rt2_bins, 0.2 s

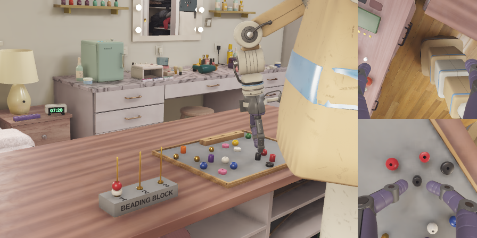R 238 -542 51, -16 -6 -98, -37 93 0, 24, tips 0 -21 146, 0 20 146. L 453 280 307, 0 0 -100, 0 -100 0, 126, tips 0 75 146, 0 -74 147. Base. Camera 55 604 410, 33 -91 -25, -93 -35 4

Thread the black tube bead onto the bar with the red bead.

0 128 128 120 128 128 128 213 128 126 129 128 131 129 128 128 128 128 128 128 0 128 128 128 128 128 128 128 128 128
